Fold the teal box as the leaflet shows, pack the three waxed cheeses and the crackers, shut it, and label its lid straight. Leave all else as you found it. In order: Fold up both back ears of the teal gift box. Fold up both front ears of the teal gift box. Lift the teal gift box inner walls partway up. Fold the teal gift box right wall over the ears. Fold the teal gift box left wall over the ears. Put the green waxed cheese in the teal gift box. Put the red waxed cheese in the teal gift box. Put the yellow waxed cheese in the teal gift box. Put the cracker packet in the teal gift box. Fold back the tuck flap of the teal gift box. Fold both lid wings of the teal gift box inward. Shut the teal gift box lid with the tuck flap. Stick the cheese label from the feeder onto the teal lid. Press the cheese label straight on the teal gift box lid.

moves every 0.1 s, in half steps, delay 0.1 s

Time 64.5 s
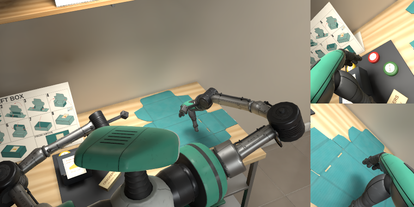C538 R527728508500600499449500586096t515488623i521606624m504606625r487607622l472604602e592657424 L436719471500600500551500414096t515512623i521394624m504394625r487393622l472396602e380684398

hold
R500492500 L500492500e504512502
R500476498e510496499 L500476498e510526503
R502458498502500500500e516488497 L500458498502500502500e518528503
R502448498e516480499 L502448498e526520501
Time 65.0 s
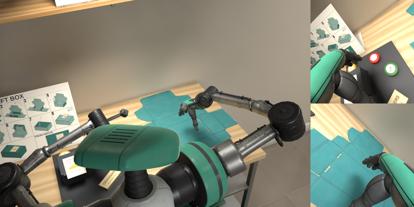C538 R527725508500600499449500586096t515488623i521606624m504606625r487607622l472604602e593656424 L436716471501600500551500414096t515512623i521394624m504394625r487393622l472396602e381687398

R502448498e512472503 L502446498e528514500
R500454500e510472507 L500454500e530512498
R498468502498500500500e508472508 L498468504e530516494
R498486502 Le528528498
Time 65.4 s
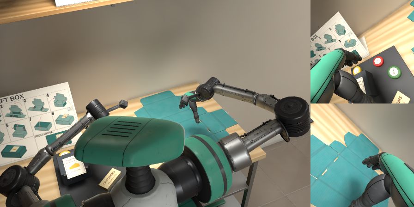C538 R528715508500600500449500586096t515488623i521606624m504606625r487607622l472604602e596651424 L436705470500600501551501414096t515512623i521394624m504394625r487393622l472396602e386690398

L498500502
L498506500498500500500e508520502
hold
hold
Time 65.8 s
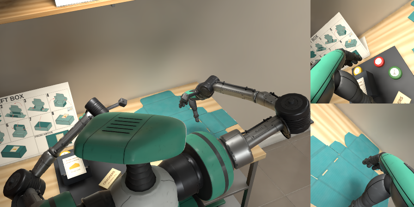C538 R527714508500600499449500586096t515488623i521606624m504606625r487607622l472604602e596649425 L436705471500600500551500414096t515512623i521394624m504394625r487393622l472396602e390694398

hold
B500498500
B500493499
B499486498
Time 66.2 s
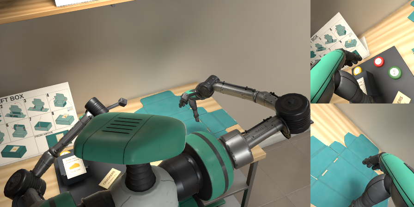C538 R527714508500600499449500586096t515488623i521606624m504606625r487607622l472604602e596649425 L436705471500600500551500414096t515512623i521394624m504394625r487393622l472396602e390694398

B499479496
B498473496
B498468495
B498463494
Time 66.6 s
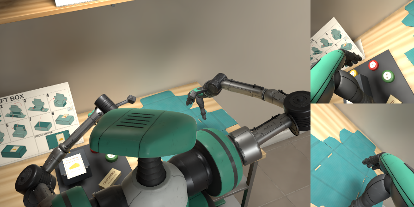C538 R537714512500600499450500586096t515488623i521606624m504606625r487607622l472604602e604649428 L445705476500600500551500414096t515512623i521394624m504394625r487393622l472396602e398694403

B498458493
B497453493
B497450492
B497447491
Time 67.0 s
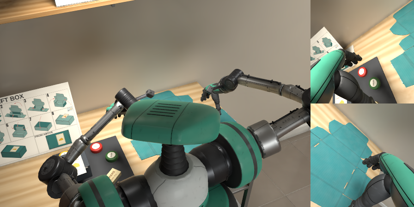C538 R555714519500600499451500587096t515488623i521606624m504606625r487607622l472604602e620649433 L463705484501600500549500413096t515512623i521394624m504394625r487393622l472396602e413694412

B497444491
B496442491
B496442491
B496443491
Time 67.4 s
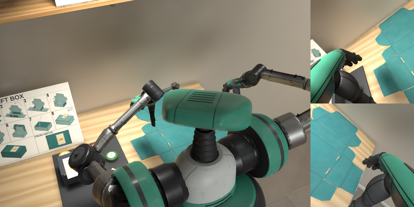C538 R580714527500600499454500589096t515488623i521606624m504606625r487607622l472604602e641649440 L487705495500600500547500411096t515512623i521394624m504394625r487393622l472396602e434694424

B497443491
B497445491
B497447491
B497450492
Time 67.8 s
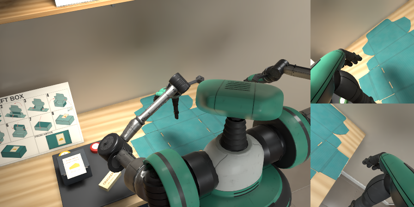C538 R605714535499600499456500590096t515488623i521606624m504606625r487607622l472604602e664649446 L511705506500600500544500410096t515512623i521394624m504394625r487393622l472396602e457694436

B497453493
B498458493
B498463494
B498469495
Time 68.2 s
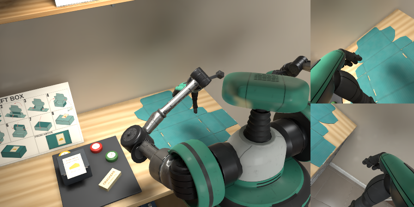C538 R625714541499600499458500591096t515488623i521606624m504606625r487607622l472604602e683649451 L531705514500600500542500409096t515512623i521394624m504394625r487393622l472396602e475694445

B498474496
B499480497
B500486498
hold
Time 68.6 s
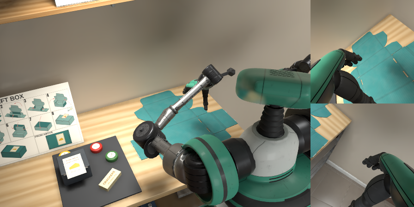C538 R636714544499600499459500591096t515488623i521606624m504606625r487607622l472604602e694649454 L541705517500600500541500409096t515512623i521394624m504394625r487393622l472396602e486694450

hold
hold
hold
hold
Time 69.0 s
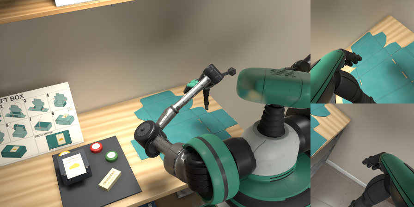C538 R636714544500600499459500591096t515488623i521606624m504606625r487607622l472604602e695649454 L541705518500600500541500409096t515512623i521394624m504394625r487393622l472396602e488694451

hold
hold
hold
hold
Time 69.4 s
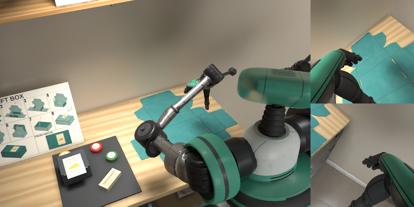C538 R636714545499600499459500591096t515488623i521606624m504606625r487607622l472604602e695649454 L541705518500600500541500409096t515512623i521394624m504394625r487393622l472396602e488694451

hold
Li499500500m500510500r500504501
Li497500500m500534493r500524499l501512505
Li495500500m501554471r501557481l504543504
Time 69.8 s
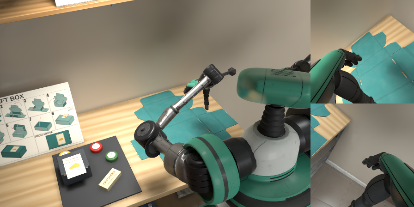C538 R636714544499600499459500591096t515488623i521606624m504606625r487607622l472604602e695649454 L541705518500600500541500409096t515512623i520394624m504401625r488397622l472396603e488694451

Lm502547457r502558455l507562480
Li497500500m502524463r503535451l505547455
Lm501507482r501509469l502519458
Lm500502493l500501480
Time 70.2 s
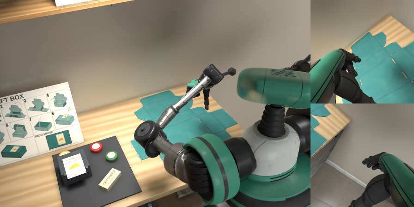C538 R636714544499600499459500591096t515488623i521606624m504606625r487607622l472604602e695649454 L541705518500600500541500409071t515512623i515395624m506456581r490460574l478463573e488694451

Lm500500495r500499495l501499493
Lr500500498l500499497
Ri499500500m500490500r500497501 Lr500500498l501500498
Ri497500500m500466493r500476499l501488505 Lr500500499l500500499
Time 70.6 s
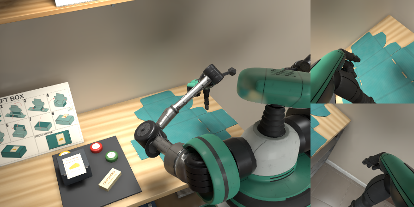C538 R636714544499600499459500591096t515488623i521606624m504606625r487607622l472604602e695649454 L541705518500600500541500409072t515512623i515395624m506456575r490460567l478461560e488694451

Ri495500500m501446471r501442481l505457504
Ri495500500m502453457r502442455l507438480
Rm501476463r503466451l505453456
Rm501493482l502481459
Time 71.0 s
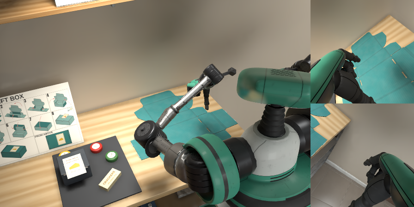C538 R636714544499600499459500591073t515488623i516605624m505547589r489542588l478546594e695649454 L541705518500600500541500409072t515512623i515395624m506456574r490460566l478461559e488694451

Rm501498493l500499479
Rm500500495l501500495
Rm500500496r500500496l501501496
Rr500501497
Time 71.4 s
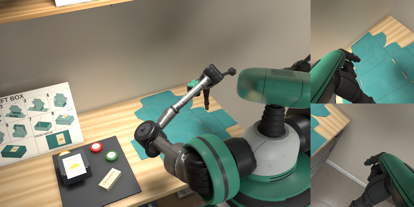C538 R636714544499600499459500591072t515488623i515605624m506544575r490540570l479538562e695649454 L541705518500600500541500409072t515512623i515395624m506456574r490460566l478461559e488694451

Rr500500498l500500499
Rr500500499l500500499
Rl500500499
Rl500501500
hold
hold
hold
Rl500499500
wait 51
R463512512504486502500t500505502i500489502 L471516508504512500500t500495501i500509501
